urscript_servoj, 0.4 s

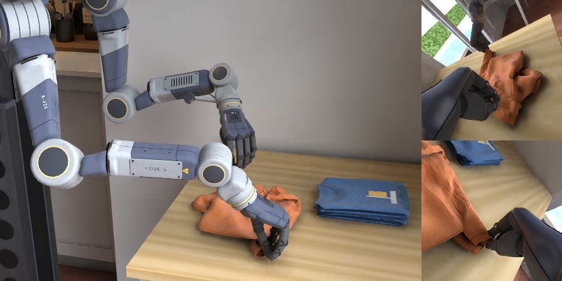R joints 38 37 -57 64 40 -51 -17, 596 -198 25, 0 0 -100, 91 42 0, 0, tips 13 45 125, 24 52 126, 3 45 124, -12 47 122, -28 49 110. L joints 1 10 1 93 42 -81 -62, 455 80 83, 8 -15 -99, -46 87 -17, 0, tips 14 -43 123, 22 -51 125, 4 -50 125, -12 -50 122, -27 -53 109. Torso joints 640. Base. Camera 781 -1324 707, -24 90 -36, 97 26 -1
servoj([0.6610, 0.6391, -0.9990, 1.1233, 0.6985, -0.8850, -0.2970]) # right
rq_move(255) # right
set_thumb([0.013, 0.045, 0.125]) # right
set_index([0.024, 0.052, 0.126]) # right
set_middle([0.003, 0.045, 0.124]) # right
set_ring([-0.012, 0.047, 0.122]) # right
set_little([-0.028, 0.049, 0.110]) # right
servoj([0.0112, 0.1663, 0.0174, 1.6315, 0.7251, -1.4102, -1.0895]) # left
rq_move(255) # left
set_thumb([0.014, -0.043, 0.123]) # left
set_index([0.022, -0.051, 0.125]) # left
set_middle([0.004, -0.050, 0.125]) # left
set_ring([-0.012, -0.050, 0.122]) # left
set_little([-0.027, -0.053, 0.109]) # left
set_torso([0.640])
set_base([0.000, 0.000, 0.0000])

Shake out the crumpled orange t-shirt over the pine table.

set_thumb([0.019, 0.076, 0.109]) # right
set_index([0.019, 0.032, 0.117]) # right
set_middle([0.005, 0.039, 0.121]) # right
servoj([-0.0287, 0.1089, -0.0007, 1.6993, 0.5756, -1.3084, -0.8646]) # left
rq_move(135) # left
set_thumb([0.014, -0.014, 0.124]) # left
set_index([0.023, -0.078, 0.126]) # left
set_middle([0.004, -0.077, 0.125]) # left
set_ring([-0.013, -0.079, 0.122]) # left
set_little([-0.028, -0.080, 0.110]) # left
